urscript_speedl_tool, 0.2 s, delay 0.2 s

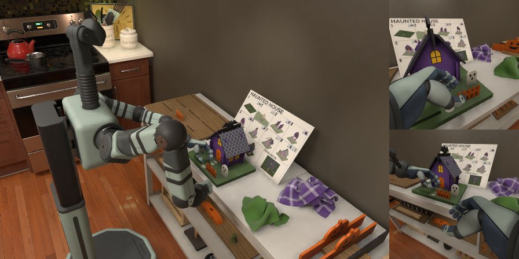R 33 862 907, -37 70 61, 85 0 52, 28, tips 13 19 104, 18 59 105, 3 60 106, -10 61 102. L 78 867 1097, 41 68 -61, -87 9 -48, 26, tips 13 -20 104, 18 -58 105, 4 -59 105, -10 -61 102. Base. Camera 943, 2 54 84, 100 -3 0

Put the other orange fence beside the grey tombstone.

speedl(in_tool([0.002, 0.000, 0.001, 0.00, 0.00, 0.00]), a=5) # right
rq_move(167) # right
set_thumb([0.000, 0.000, 0.000]) # right
set_index([0.000, 0.000, 0.000]) # right
set_middle([0.000, 0.000, 0.000]) # right
set_ring([0.000, 0.000, 0.000]) # right
speedl(in_tool([-0.170, 0.033, -0.211, -0.02, 0.00, -0.05]), a=5) # left
rq_move(172) # left
set_thumb([0.000, 0.000, 0.000]) # left
set_index([0.000, 0.000, 0.000]) # left
set_middle([0.000, 0.000, 0.000]) # left
set_ring([0.000, 0.000, 0.000]) # left
set_base([0.000, 0.000, 0.00])
